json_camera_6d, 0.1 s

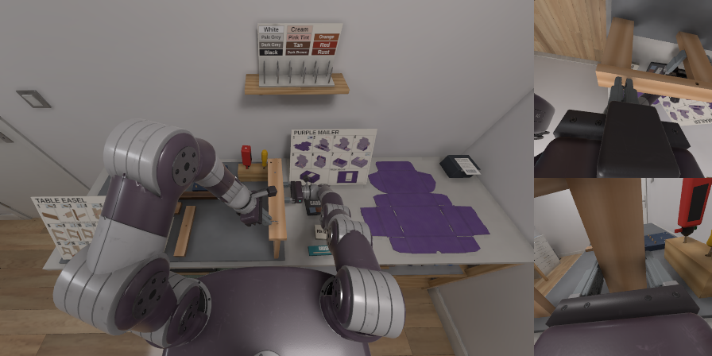R 39 67 946, -100 2 0, -1 -80 59, 70. L -1 143 692, 47 53 71, 0 -80 60, 7. Base. Head -1 53. Camera 919, 0 -60 -80
{"right": {"position": [0.039, 0.067, 0.946], "rotation": [-0.009, -0.595, -0.804, -0.012, -0.804, 0.595], "gripper": 0.070}, "left": {"position": [-0.001, 0.143, 0.692], "rotation": [-0.884, 0.277, 0.378, 0.004, -0.802, 0.597], "gripper": 0.007}, "base": [0.000, 0.000, 0.000], "head": [-0.022, 0.925]}

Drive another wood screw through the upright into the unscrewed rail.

{"right": {"position": [0.039, 0.067, 0.945], "rotation": [-0.007, -0.598, -0.801, -0.013, -0.801, 0.598], "gripper": 0.059}, "left": {"position": [0.000, 0.140, 0.686], "rotation": [-0.884, 0.302, 0.358, -0.022, -0.791, 0.612], "gripper": 0.006}, "base": [0.000, 0.000, 0.000], "head": [-0.022, 0.925]}
